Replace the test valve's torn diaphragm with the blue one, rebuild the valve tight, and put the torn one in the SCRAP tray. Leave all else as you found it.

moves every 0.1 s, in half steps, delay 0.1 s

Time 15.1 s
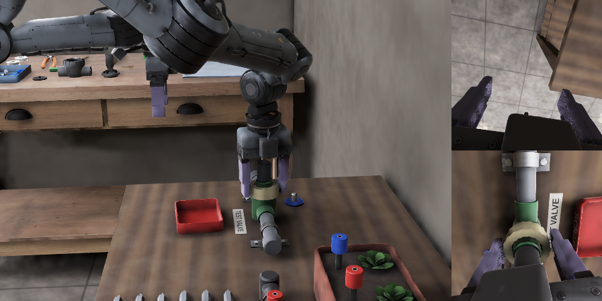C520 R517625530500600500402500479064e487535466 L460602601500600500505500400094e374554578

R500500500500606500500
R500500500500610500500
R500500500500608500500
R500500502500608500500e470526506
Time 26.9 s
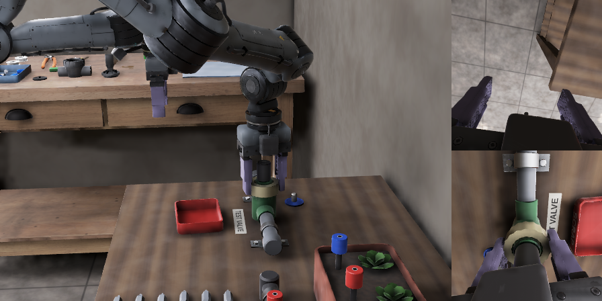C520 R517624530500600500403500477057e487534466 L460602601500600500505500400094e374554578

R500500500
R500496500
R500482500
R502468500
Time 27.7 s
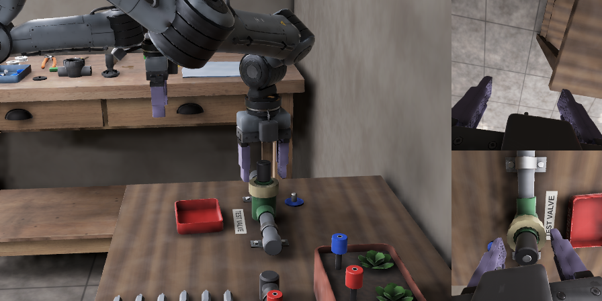C520 R517616530500600500403500477064e489532464 L459602601500600500505500400094e374554578

hold
R500500500500500500460
R500500500500500500460
R500500500500500500460
hold
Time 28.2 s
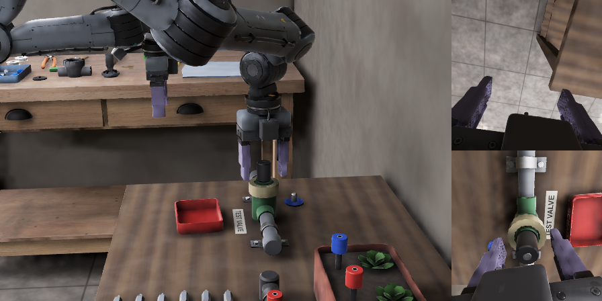C520 R517616530500600500403500477064e489532464 L460602601500600500505500400094e374554578

hold
R500500500500500500464
hold
hold
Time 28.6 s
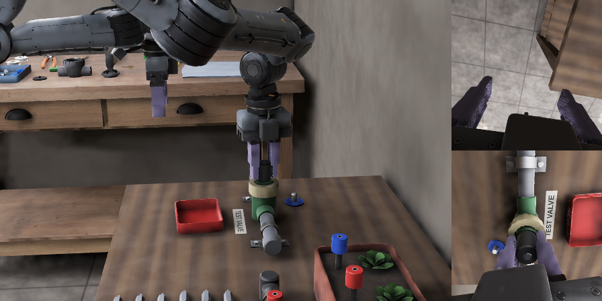C520 R517616530500600500403500477027e489532464 L460602601500600500505500400094e374554578

hold
hold
R500498500
R500484500e508488495
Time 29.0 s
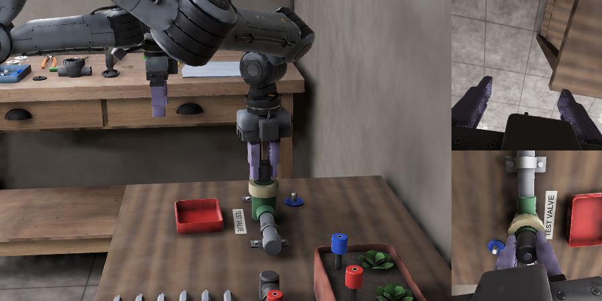C520 R517616530500600500403500477027e489532464 L460602601500600500505500400094e374554578

R502472500e515478493
R502480500e512482497
R500492500
hold
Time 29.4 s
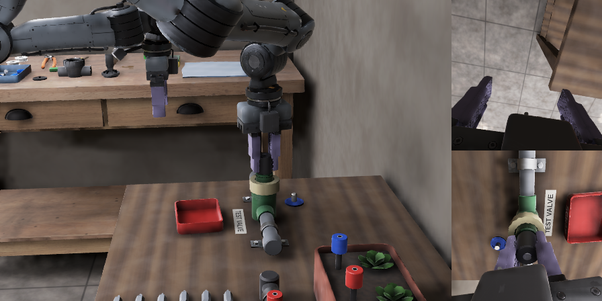C520 R517612529500600500403500477027e492529463 L460602601500600500505500400094e374554578

hold
R500500500
R500494500 L505504492500502500460
R500476500e514482495 L522512474500508500460
R503464486e524468480 L540518453500514500460
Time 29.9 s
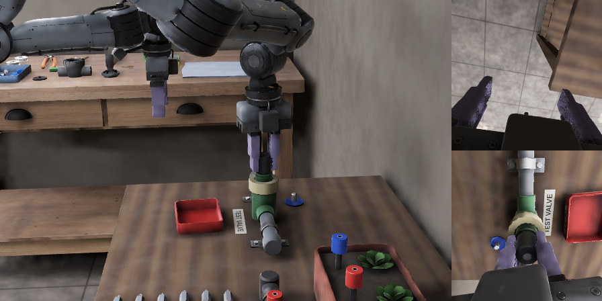C520 R517612530500600500403500477027e492528463 L460603600500600500504500400094e374554578

R508468451500506500500e528460448 L555526435500518500460
R508480421500510500500e526454422 L562530425500520500460
R508490403500512502500e521450410 L566528421500522500471
R508498399500512502500e515448409 L568524422498524498500
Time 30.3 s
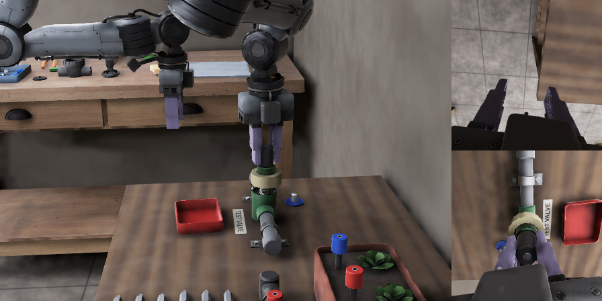C520 R518606520501600500402501481027e497520453 L471608587500600500491500400047e382557586

R510500399500512500500e509446413 L572520424498524498500
R508500397500512500500e501450416 L574516422498524500500
R510500399500512500500e489466417 L576510426500526500500
R510502399500512502500 L578506428500526500500
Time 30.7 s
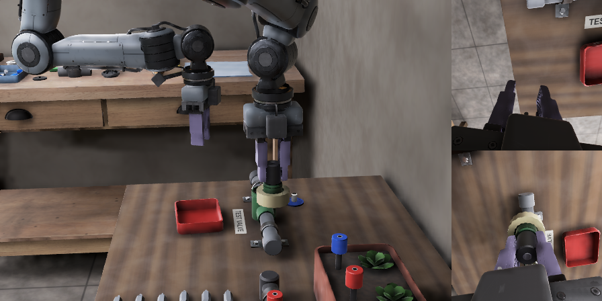C520 R520606498500600500400500490027e499508433 L486613570500600500473500404032e399563588

R508502397500512502500 L578506428498526500500
R510500397500512500500 L578506426498528498500
R510500399500512500500 L576504426500528498500
R507502411500510500500 L570504426500526500500
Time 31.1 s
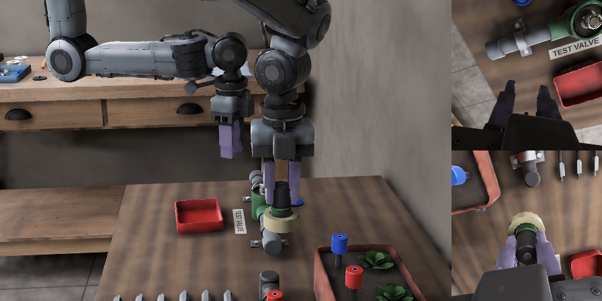C520 R522606475500600500400500500027e493505415 L504614553500600500454500411032e418565581

R507500431500508500500 L558506417500528500500
R504500454500506500500 L539506415500526500500
R502500478 L519504430498520500500
L506502453498514498500
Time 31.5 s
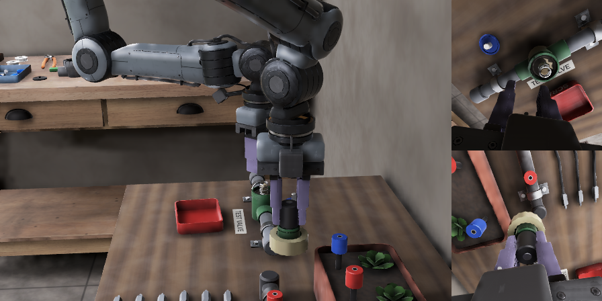C520 R523606459500600500400500506027e487503405 L516616536499600501436500423032e434563572

L500502480
hold
L500500500500500500500
hold
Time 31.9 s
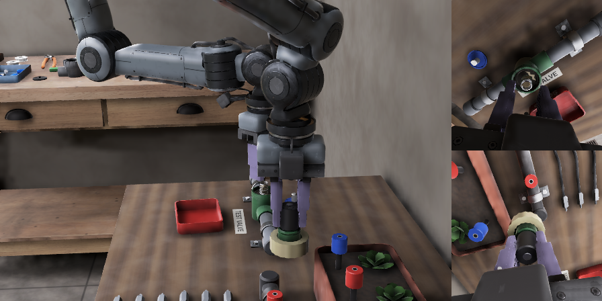C520 R523606458500600500400500506027e486503405 L517616529500600500432500427032e436563570

L500510500
L502532500
L500542498
L500526498
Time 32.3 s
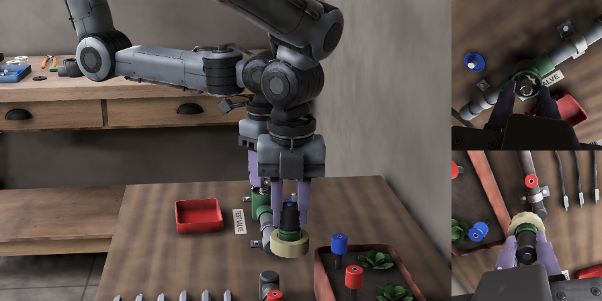C520 R523606458500600500400500506027e486503405 L517621529500600500432500427032e436562569

hold
hold
L500500500500500500481
hold
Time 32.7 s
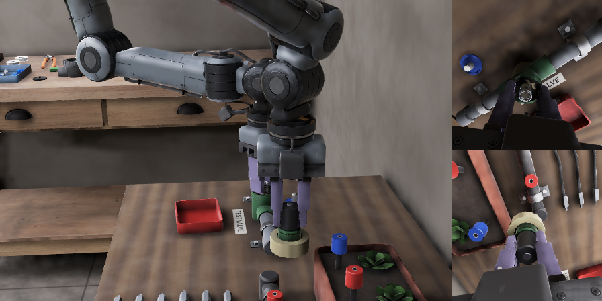C520 R523606458500600500400500506027e486503405 L517623529500600500432500427032e436562569

hold
hold
hold
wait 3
L500478500
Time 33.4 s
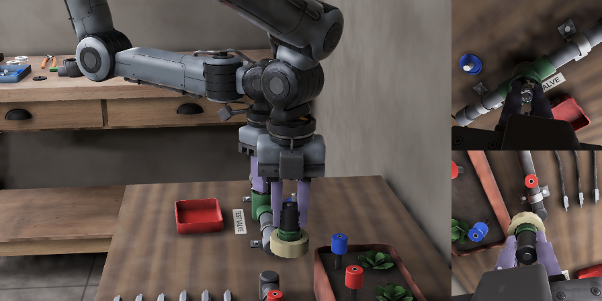C520 R523606458500600500400500506027e486503405 L517623529500600500432500427017e436562569

L498458496
L484460477
L468472454
L457494439
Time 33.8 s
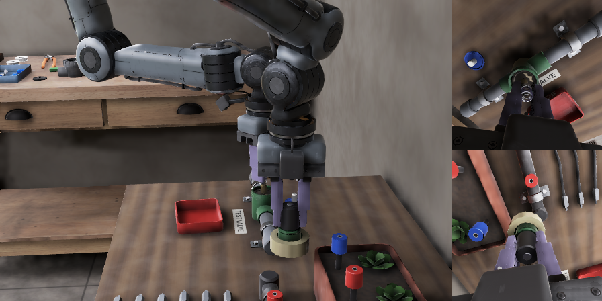C520 R523606459500600500400500506027e486503405 L516616527500600500432500427017e436563569

L455516433
L459544439
L466562451
L475568466
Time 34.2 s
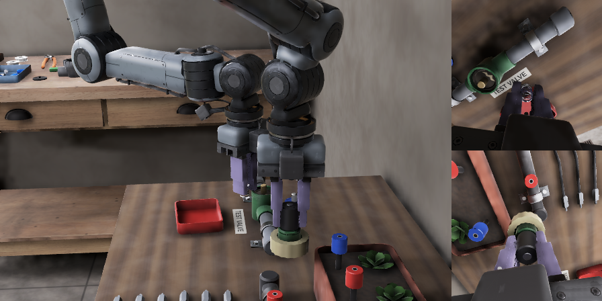C520 R523606458500600500400500506027e486503405 L507619513500600501432500427017e434563567

L486564479
L495552490
L498538496
L500528500
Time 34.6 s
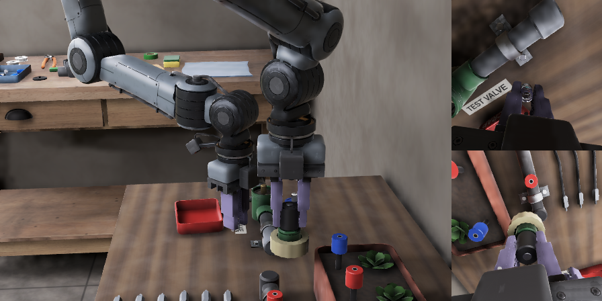C520 R523606458500600500400500506027e486503405 L503633508500600500432500427017e433562563

L500522500500500500515
hold
L500502500
hold
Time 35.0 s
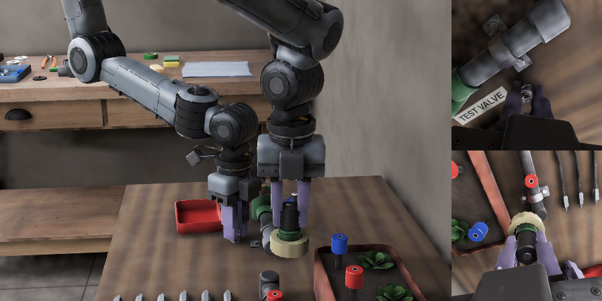C520 R523606458500600500400500506027e486503405 L503638508500600500432500427017e433562562

hold
hold
hold
hold
L500480500
